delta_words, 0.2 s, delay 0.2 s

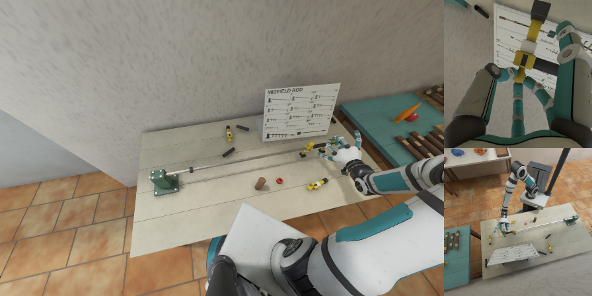R 553 592 427, 3 25 97, -80 -57 18, 15, tips 0 -15 146, 89 -29 146, 11 13 146, -8 12 145, -89 -28 145. Base. Camera 1564, 0 84 55, 100 0 0

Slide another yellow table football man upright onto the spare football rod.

R left 23 near 5 tipaway 0 close 15t502518489i500500500m486481485r507491494l501500500 B500500500
